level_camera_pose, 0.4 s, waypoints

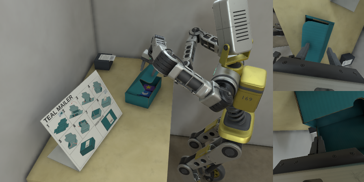R 124 830 1271, -82 39 41, -47 -6 -88, 2. L 64 758 1154, -23 97 11, -88 -26 40, 60. Base. Camera 960, 0 62 79, 100 0 0
R531707568418539541453494412002 L516689539477597511412474540060 B500500500

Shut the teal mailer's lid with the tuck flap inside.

R531708568418541541453494412040 L516690538477597511412474540060
